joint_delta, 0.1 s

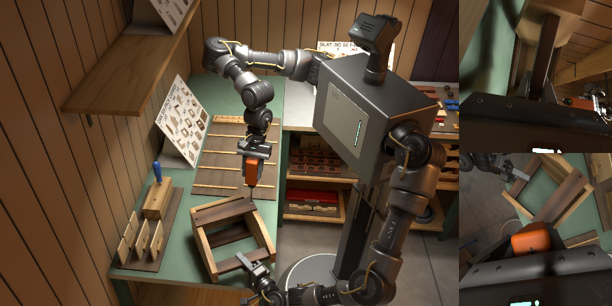R joints 104 21 -99 134 -70 -10 151, 416 -78 309, 20 24 -95, 79 -62 1, 42. L joints 36 30 -81 64 5 46 -46, 528 75 77, 27 -96 0, 0 0 100, 19. Torso joints 910. Base. Camera 822 851 1264, -25 -72 -65, -93 36 -3

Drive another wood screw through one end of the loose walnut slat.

R486503493497504485497490 L501501500502500500500481 B500500500
